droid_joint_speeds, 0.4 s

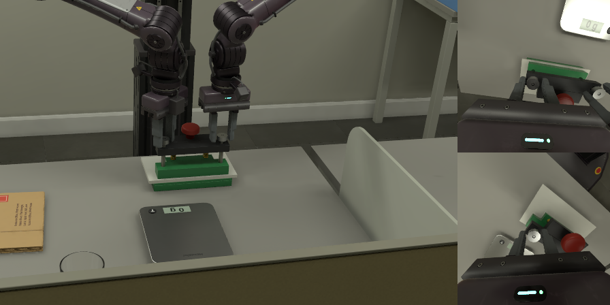R joints 61 30 -93 92 -73 -25 110, 409 -97 127, 0 0 -100, -64 77 0, 33. L joints 77 16 -114 89 -62 -12 -12, 409 42 128, 0 0 -100, 8 -100 0, 33. Torso joints 870. Base. Camera 1964 -408 917, -85 26 -46, 26 96 7

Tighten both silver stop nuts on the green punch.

[0.27, -0.04, -0.36, 0.03, 0.19, 0.20, -2.10, 0.70, -0.33, 0.12, 0.45, -0.07, -0.27, -0.27, 2.01, 0.70, 0.001, 0.000, 0.000, 0.000]
